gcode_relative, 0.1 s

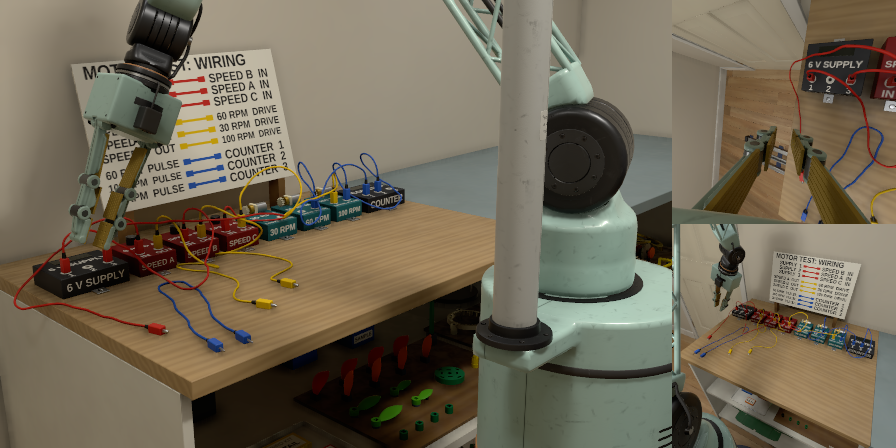R 629 404 137, -2 45 -89, 0 -89 -45, 30. Camera -522 988 489, 69 -67 -27, -70 -71 -2

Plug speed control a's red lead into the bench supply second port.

G91 G1 X-9.1 Y-0.4 Z-2.6 A-0.2 B3.7 C1.4 S29.9
